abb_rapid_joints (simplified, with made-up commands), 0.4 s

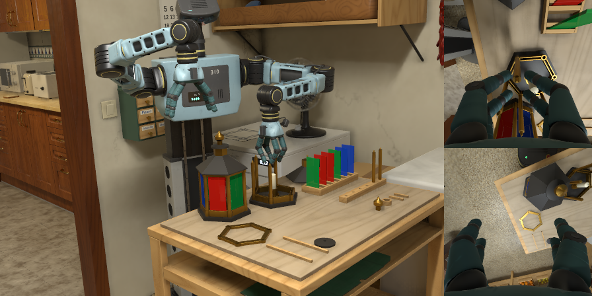R joints 117 39 -97 78 -72 104 130, 524 -219 374, 0 0 -100, 0 100 0, 112, tips 19 -66 131, 19 66 131, -19 66 131, -19 -66 131. L joints 82 43 -91 118 -98 87 94, 395 116 144, 0 0 -100, 95 31 0, 19, tips 19 17 131, 19 -18 131, -19 -17 131, -19 17 131. Torso joints 757. Base. Camera 1912 -742 616, -89 39 -24, 42 91 -6
T_ROB_R: MoveAbsJ [116.6,38.9,-97.3,77.9,-71.7,103.5,129.8], v10, fine, tool0;
T_ROB_R: g_MoveTo 111.7;
T_ROB_R: Set_thumb [18.6,-65.9,131.2];
T_ROB_R: Set_index [18.6,65.7,131.2];
T_ROB_R: Set_middle [-18.6,65.7,131.2];
T_ROB_R: Set_ring [-18.6,-65.7,131.2];
T_ROB_L: MoveAbsJ [82.4,43.2,-91.3,118.2,-98.0,86.7,93.5], v10, fine, tool0;
T_ROB_L: g_MoveTo 18.8;
T_ROB_L: Set_thumb [18.6,17.3,131.2];
T_ROB_L: Set_index [18.6,-17.7,131.2];
T_ROB_L: Set_middle [-18.6,-16.9,130.6];
T_ROB_L: Set_ring [-18.6,16.8,130.7];
Set_torso [757.4];
Set_base [0.0,0.0,0.0];

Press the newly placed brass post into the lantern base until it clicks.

T_ROB_L: MoveAbsJ [79.1,44.2,-94.0,118.0,-102.5,83.3,93.0], v80, fine, tool0;
T_ROB_L: g_MoveTo 18.9;
T_ROB_L: Set_thumb [18.6,17.2,131.2];
T_ROB_L: Set_index [18.6,-17.8,131.3];
T_ROB_L: Set_middle [-18.6,-16.5,130.6];
T_ROB_L: Set_ring [-18.6,17.0,130.6];
Set_base [-0.1,0.0,0.0];
